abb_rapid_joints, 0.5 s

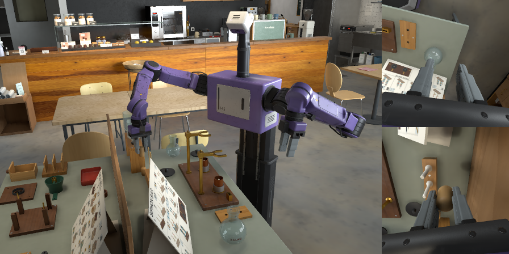R joints 116 36 55 89 87 87 -53, 556 -195 275, 0 0 -100, 95 -32 0, 27. L joints 149 104 59 125 -28 -143 53, 363 419 388, 13 -7 -99, 48 88 0, 40. Torso joints 821. Base. Camera 1408 933 917, -68 -64 -36, -68 73 -2
T_ROB_R: MoveAbsJ [115.9,35.8,55.3,88.7,87.0,86.7,-53.5], vmax, fine, tool0;
T_ROB_R: g_MoveTo 26.5;
T_ROB_L: MoveAbsJ [148.6,103.8,59.2,124.6,-28.2,-142.7,53.4], vmax, fine, tool0;
T_ROB_L: g_MoveTo 39.7;
Set_torso [821.4];
Set_base [0.0,0.0,0.0];

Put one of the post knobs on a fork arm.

T_ROB_R: MoveAbsJ [121.6,36.2,57.1,97.7,87.7,89.9,-72.2], vmax, fine, tool0;
T_ROB_R: g_MoveTo 0.0;
Set_base [0.2,0.0,0.0];
